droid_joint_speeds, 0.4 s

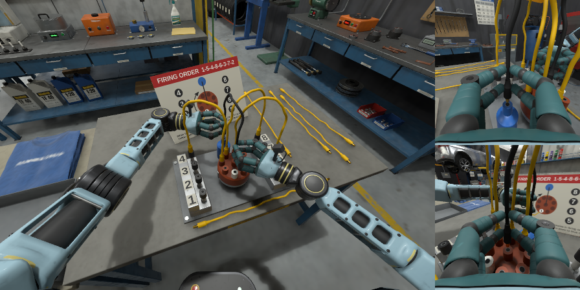R joints 1 50 -29 123 112 -12 21, 467 -65 186, 59 81 -2, 81 -59 -1, 3, tips 18 -10 129, 19 9 129, -19 12 130, -19 -13 130. L joints 53 8 -34 40 121 -82 -4, 578 -20 187, -10 -99 -2, -99 10 0, 4, tips 19 11 129, 19 -9 129, -19 -12 130, -19 13 130. Torso joints 753. Base. Head 0 49. Camera 132 -1 591, 66 0 -75, 0 -100 0

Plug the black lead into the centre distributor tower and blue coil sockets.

[0.01, -0.01, -0.01, -0.01, 0.00, -0.01, 0.00, 1.00, 0.000, 0.000, 0.000, 0.000, 0.000, 0.000, 0.000, 0.000, 0.000, 0.000, 0.000, 0.000, 0.01, 0.00, 0.00, -0.02, 0.00, -0.01, -0.01, 1.00, 0.000, 0.000, 0.000, 0.000, 0.000, 0.000, 0.000, 0.000, 0.000, 0.000, 0.000, 0.000, 0.000, 0.000, 0.000, 0.000, 0.00, 0.00]
